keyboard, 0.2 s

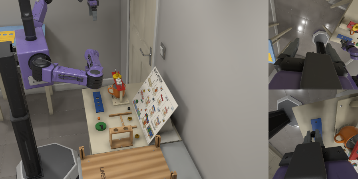R -249 1123 1677, 0 100 0, 97 0 24, 16. L -278 794 2044, 0 100 0, 35 0 -94, 94. Base. Camera 1227, 2 57 82, 100 -3 0

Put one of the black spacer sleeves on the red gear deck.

R> d34 r24 w22 x10
